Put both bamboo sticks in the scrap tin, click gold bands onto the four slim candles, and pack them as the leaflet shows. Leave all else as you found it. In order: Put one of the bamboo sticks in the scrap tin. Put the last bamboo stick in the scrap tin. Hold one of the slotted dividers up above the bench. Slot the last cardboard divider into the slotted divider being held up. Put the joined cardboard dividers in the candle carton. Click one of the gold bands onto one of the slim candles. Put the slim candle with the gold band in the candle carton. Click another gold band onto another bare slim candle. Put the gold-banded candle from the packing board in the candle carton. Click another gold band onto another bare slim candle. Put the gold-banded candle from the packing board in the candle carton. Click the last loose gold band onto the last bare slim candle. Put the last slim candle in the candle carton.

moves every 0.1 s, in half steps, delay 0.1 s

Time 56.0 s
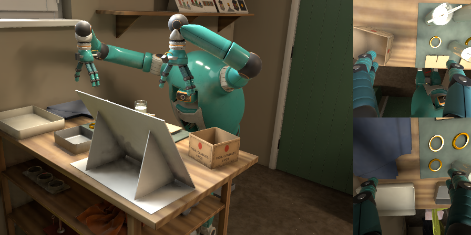C518 R398586631500600501575500434126t500425646i512574647m488574647e401559698 L501574562500600500425500566126t500575645i512426647m488426647e568549555

hold
R500492500 L500492500
R502474500e504478501 L502476502e500482502
R502456502498500502500e506458503 L502458502498500502500e503462506
R502444502e508452503 L502446502e503452508
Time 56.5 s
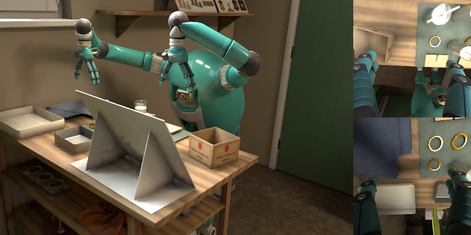C518 R398580631500600500575500434126t500425646i512574647m488574647e402554698 L501568562499600499425500566126t500575645i512426647m488426647e568544556

R500450502e508456497 L502448502e499452510
R500458498e508458497 L500456500e501456508
R498472498e508464501 L498472498e501466506
R498486498e508470503 L497484496502500498500e501474504
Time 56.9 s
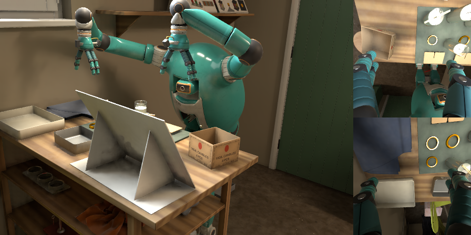C518 R398570631499600500575500434126t500425646i512574647m488574647e404545698 L501559562499600499425500566126t500575645i512426647m488426647e568535558

R498504500502500498500 L496502497
hold
hold
hold
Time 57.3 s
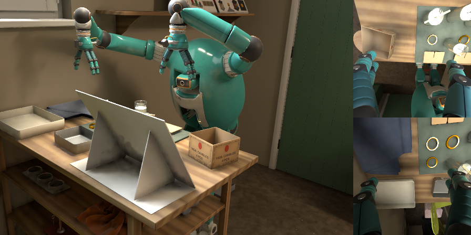C518 R398571631501600501575500434126t500425646i512574647m488574647e404544698 L501559562501600500425500566126t500575645i512426647m488426647e568534558

L502496500
R500498500
B500503499
B500507498
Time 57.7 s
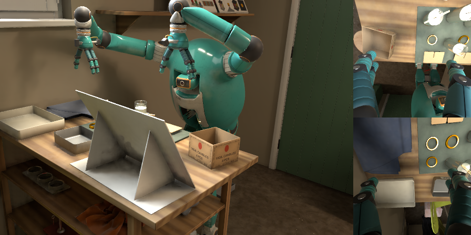C518 R398571631500600500575500434126t500425646i512574647m488574647e405544698 L501559562500600500425500566126t500575645i512426647m488426647e568534558

B500511497
B500515496
B500519495
B500523493
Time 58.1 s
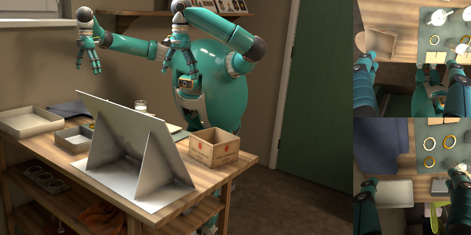C518 R402571629500600500574500433126t500425646i512574647m488574647e410544696 L504559558500600500426500567126t500575645i512426647m488426647e571534553

B500526492
B500528492
B500531492
B500533491
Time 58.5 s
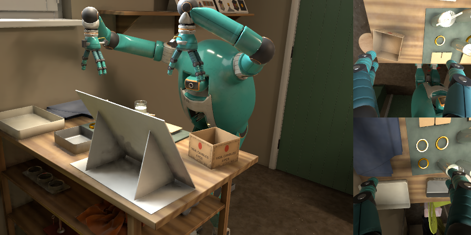C518 R410571624500600500573500431126t500425646i512574647m488574647e419544691 L510559551500600500428500569126t500575645i512426647m488426647e577534545

B500535490
B500536489
B500538489
B500538489
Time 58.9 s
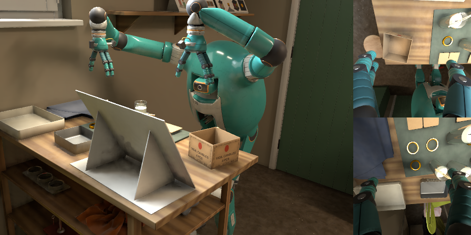C518 R420571618500600500571500429126t500425646i512574647m488574647e431544684 L518559541500600500430500571126t500575645i512426647m488426647e584534533

B500538489
B500538489
B500537490
B500536490
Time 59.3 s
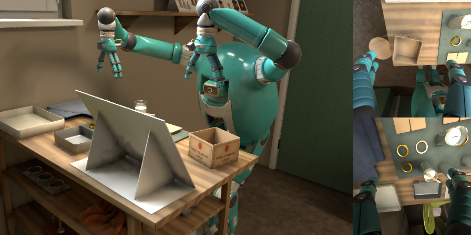C518 R430571611500600500568500427126t500425646i512574647m488574647e443544677 L525559531500600500432500573126t500575645i512426647m488426647e591534521

B500534490
B500532491
B500530492
B500527492
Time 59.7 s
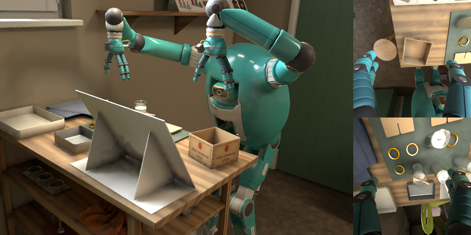C518 R439571604500600500566500425126t500425646i512574647m488574647e454544670 L532559522500600500434500575126t500575645i512426647m488426647e597534510

B500524493
B500521494
B500517495
B500513496
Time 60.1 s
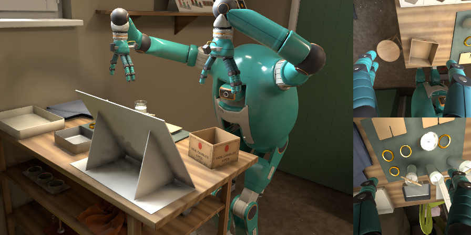C518 R444571600500600501565500424126t500425646i512574647m488574647e460544665 L536559516500600500436500577126t500575645i512426647m488426647e601534503

B500509498
B500506499
hold
hold
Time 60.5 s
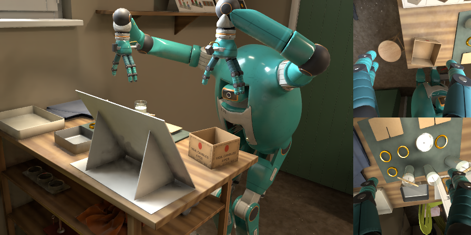C518 R446571598500600501564500423126t500425646i512574647m488574647e462544664 L537559514500600500436500577126t500575645i512426647m488426647e602534500

hold
hold
hold
hold
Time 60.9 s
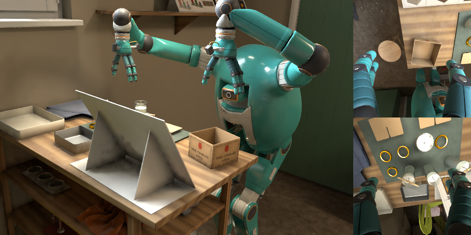C518 R446571599500600500564500423126t500425646i512574647m488574647e462544664 L537559514500600500436500577126t500575645i512426647m488426647e602534501

hold
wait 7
R494506497500490500500t500502500i500498500m500498500e502494502 L497500510507498505500t500497500i500503500m500503500e508494501
R487514494500478500500t500511500i500489500m500489500e502488502 L493502521517498510500t500489500i500511500m500511500e524488499
R479522491500462500500t500512500i500488500m500488500e504482503 L489502537530496520500t500488500i500512500m500512500e541490497
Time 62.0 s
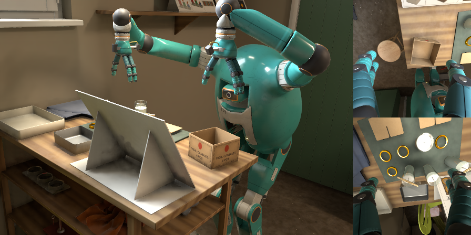C518 R445572598500600501568500427126t500426646i512572647m488572647e463543664 L536559516498600504435496576126t500573646i512428647m488428647e605532501

R471530488500448500500t500510499i500489499m500489499e504480501 L483504550541494528500t500490500i500511500m500511500e548510490
R465532487500442500500t500507499i500490499m500490499e504480497 L482504558546494532500t500492500i500511500m500511500e550526486
R465534487500442500500t500506500i500489500m500489500e501494490 L480506562550494533500t500494500i500511500m500511500e551542482
R465534487500442502500t500506500i500488500m500488500 L480508562550492533500t500494500i500511500m500511500
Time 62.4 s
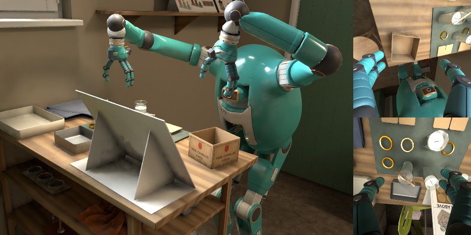C518 R438578596501600501591500458100t500440645i512557646m488557646e463540662 L532560528478592532437461567099t500560646i512443647m488443647e615537498

R465534487498442502500t500506500i500487498m500487498 L480508558546492530500t500494500i500511500m500511500
R467536488498440500500t500507500i500488494m500488494 L486506545535494525500t500493500i500511500m500511500
R471534488500444500500t500508500i500487488m500487488 L492502529524498517500t500492500i500511500m500511500
R481532493500460502500t500509500i500488486m500488486 L496500514513500508500t500492500i500512500m500512500
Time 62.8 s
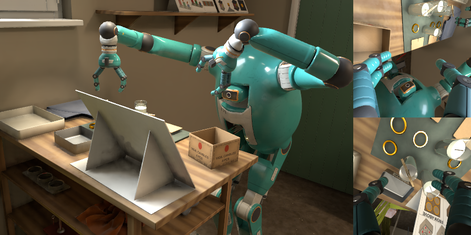C518 R431586593501600500600499500076t500447646i512541643m488541643e463544658 L528561539459573555445432548079t500552646i512456647m488456647e623544497

R492526497500478502500t500509496i500489490m500489490 Lt500491500i500512500m500512500
R498514500500490502500t500510492i500490495m500490495 Lt500491500i500512500m500512500
Rt500510489i500490499m500490499 Lt500491500i500512500m500512500
Rt500512487i500488499m500488499 L500502500t500489500i500507500m500507500
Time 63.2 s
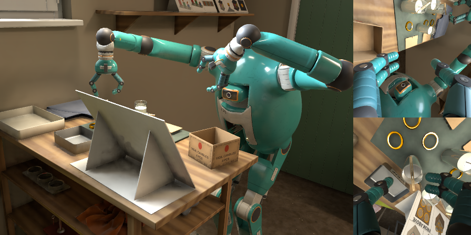C518 R429590592500600500599500516050t500460640i512527631m488527631e462545658 L528561540458570558446429546055t500542646i512470647m488470647e623544497

Rt500510491i500495500m500495500 Lt500488500i500506500m500506500
Rt500508495i500495500m500495500 Lt500487500i500504500m500504500
Rt500506499i500497500m500497500 Lt500497499i500502499m500502499
Rt500505500 Lt500492498i500508498m500508498
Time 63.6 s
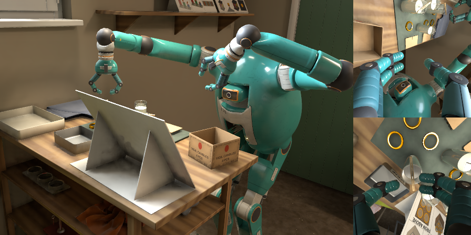C518 R429590592500600500599500516030t500472629i512519631m488519631e462545658 L528561540458570558446429546034t500528646i512477647m488477647e623544497

Rt500508500i500498500m500498500 Lt500496500i500501500m500501500
R500510498500498500500 Lt500493498i500504499m500504499
R503524494500496498500t500505500 Lt500500501i500498501m500498501
R503534494t500502500 Lt500499500
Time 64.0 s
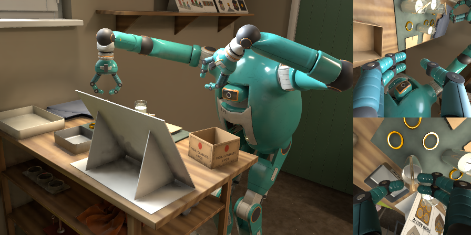C518 R430592592500600500599500516019t500479630i512516631m488516631e462546658 L528561540458570558446430546024t500523645i512481646m488481646e623544497

R503536496500498500500t500501499i500498499m500498499
R500534498t500501500i500499500m500499500
R500528500t500501500
R500516500t500502500i500501500m500501500
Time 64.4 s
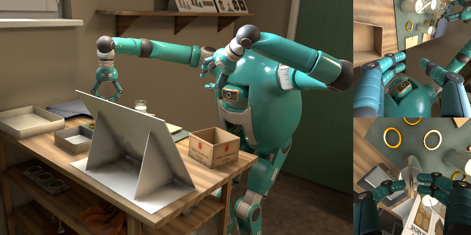C518 R430599591500600500598500518017t500481629i512515630m488515630e462550658 L528561540458570558446430546026t500523645i512480647m488480647e623544497

R500506500
Rt500503500i500498500m500498500
Rt500505500i500496500m500495500
hold
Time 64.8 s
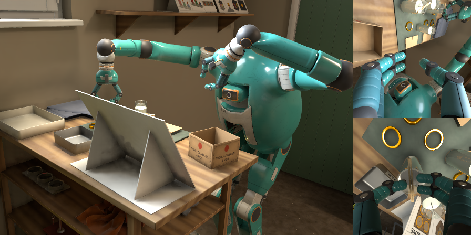C518 R430601591500600500598500518012t500484629i512514630m488514630e462550659 L528561540458570558446430546026t500523645i512479647m488479647e623544497

Rt500504500i500496500m500495500
Rt500503500i500496501m500495500
Rt500499500i500496500m500495500
Ri500495500m500495500
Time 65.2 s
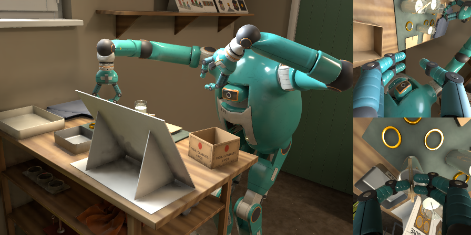C518 R430601591500600500598500518004t500487629i512509630m488508631e462550659 L528561540458570558446430546026t500523645i512479647m488479647e623544497

Ri500495500m500501500
Rt500501500i500500499m500500499
Rt500504498i500500499m500499499
Rm500497499
Ri500498499
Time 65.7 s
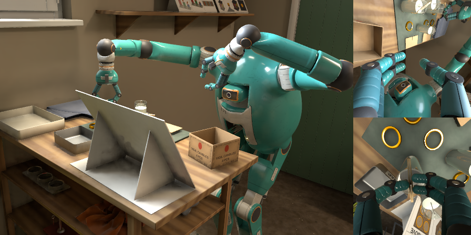C518 R430601591500600500598500518002t500488628i512508630m488508631e462550659 L528561540458570558446430546026t500523645i512479647m488479647e623544497

hold
Rt500502500
hold
Rm500497498
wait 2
R500490500500498500500
R498478500500494500500
R496466497499478504500
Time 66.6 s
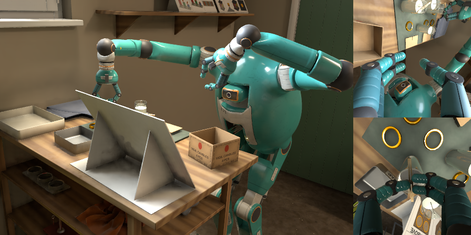C518 R430599591500600500598500519002t500488629i512507630m488507630e462549658 L528561540458570558446430546026t500523645i512479647m488479647e623544497

R497462494503458508500t500503499m500497499
R490470485505448511500
R483484476505444511500
R476500469505442511500t500503498i500498499
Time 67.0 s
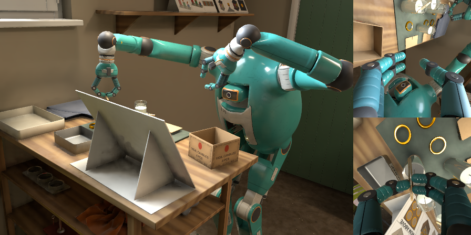C518 R428592589494600501587504548001t500488630i512507630m488507630e463546654 L528561540458570558446430546026t500523645i512479647m488479647e623544497

R470512464505442511500
R469520460503444510500
R467520457502444512500
R467522457502442512500
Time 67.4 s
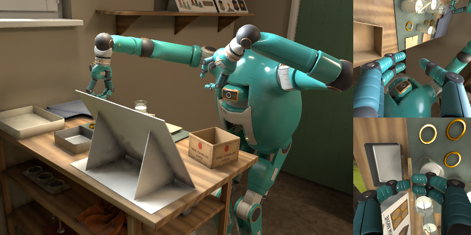C518 R422595581487599500559508580001t500488630i512507630m488507630e464548646 L528561540458570558446430546026t500523645i512479647m488479647e623544497

R467522459504442513500
R467522459504444513500
R467520459503444510500
R467524461503442510500
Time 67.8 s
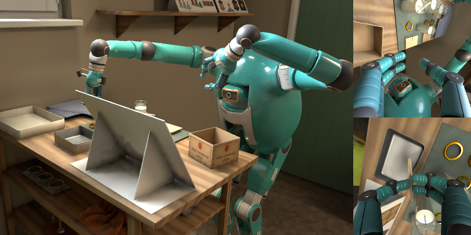C518 R414600572480598495519509598001t500488630i512507630m488507631e467551636 L528561540458570558446430546026t500523645i512479647m488479647e623544497

R470528464502442512500
R476532471504442513500
R481536477504444513500
R484542482502444512500
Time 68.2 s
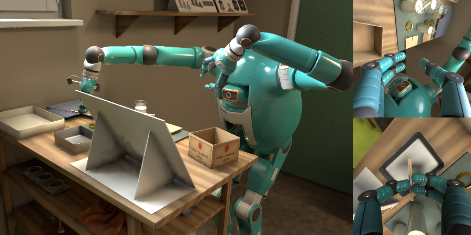C518 R408606565476596488475506597001t500488630i512507630m488507631e469555630 L528561540458570558446430546026t500523645i512479647m488479647e623544497

R488546486503444510500
R493538493503456508500
R498526498501470506500
R500514500499484504500
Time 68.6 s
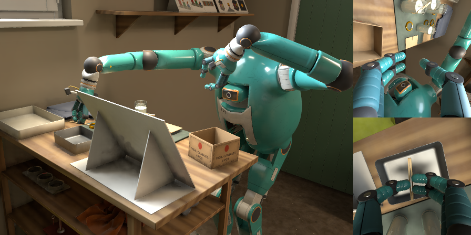C518 R406614562475595481442501582001t500488630i512507630m488507631e468559631 L528561540458570558446430546026t500523645i512479647m488479647e623544497

R500506500
hold
hold
R497516496
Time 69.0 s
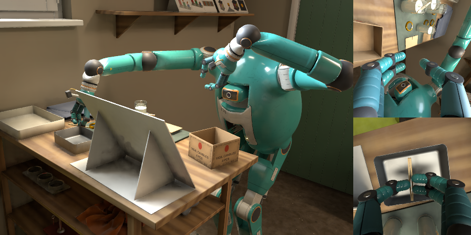C518 R406616562474594480439500579001t500488630i512507630m488507631e468560632 L528561540458570558446430546026t500523645i512479647m488479647e623544497

R493534493502502500500
R495550491i500499500m500496498
R495556493
R498554498
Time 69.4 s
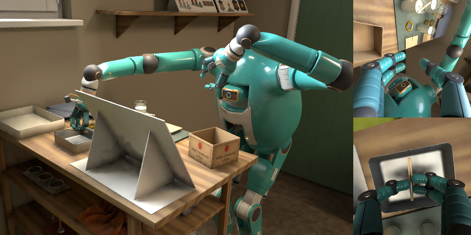C518 R405624561474595481439500580001t500488630i512507630m488507631e471565626 L528561540458570558446430546026t500523645i512479647m488479647e623544497

R500542500
R500522500
R498506500
hold
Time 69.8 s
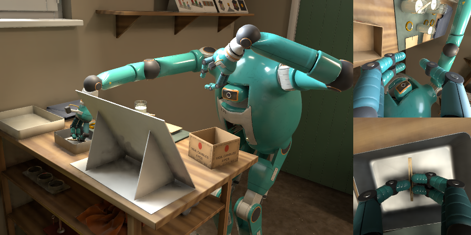C518 R405631561474595481439500580001t500488630i512507630m488507631e472568625 L528561540458570558446430546026t500523645i512479647m488479647e623544497

hold
Rm500497499
Rt500501500m500499500
Rt500499500i500501500m500501500
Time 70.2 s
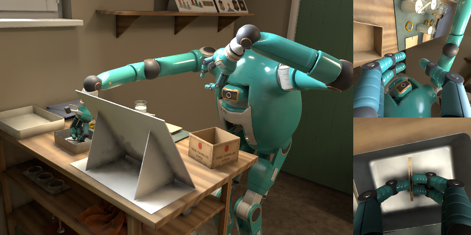C518 R405631561474595481439500580001t500489630i512507630m488507631e472568625 L528561540458570558446430546026t500523645i512479647m488479647e623544497

Rt500497500i500502500m500502500
Rt500496500i500504500m500504500
Rt500494500i500508500m500508500
Rt500497500
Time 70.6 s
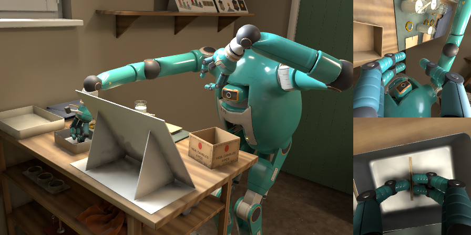C518 R405631561474595481439500580007t500485630i512510630m488510631e472568625 L528561540458570558446430546026t500523645i512479647m488479647e623544497

hold
hold
hold
hold
hold
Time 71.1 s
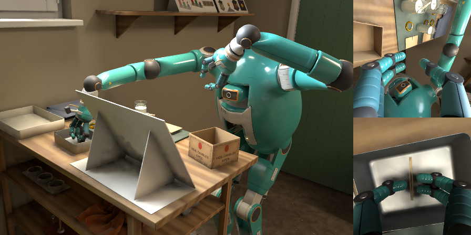C518 R405631561474595481439500580015t500483630i512516630m488515631e472568625 L528561540458570558446430546026t500523645i512479647m488479647e623544497

R500484500
R500464500500502498500
R502434500501512494500
R508410499501524490500
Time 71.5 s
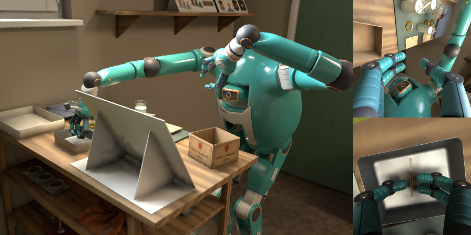C518 R405623561475595482442501582015t500483630i512516630m488515631e473564624 L528561540458570558446430546026t500523645i512479647m488479647e623544497

R525392497502534488500
R541392495504538486500
R551412499504534486500
R559442496504528488500
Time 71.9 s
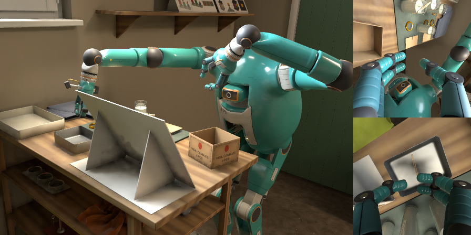C518 R413602560480597489465504594015t500483630i512516630m488516631e475552621 L528561540458570558446429546026t500523645i512479647m488479647e623544497

R559454500503526490500
R577462496502528488500
R604466493502532486500
R620474493502534486500
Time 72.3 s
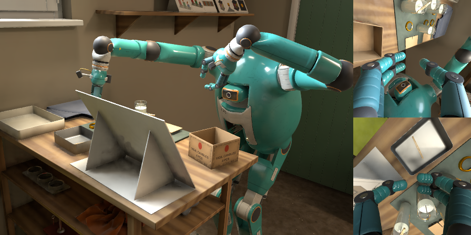C518 R430593559486599494487504599015t500483630i512516630m488516631e471547628 L528561540458570558446429546026t500523645i512479647m488479647e623544497

R624480492502534486500
R624484492504534484500
R622484492504532484500
R610486492502528486500
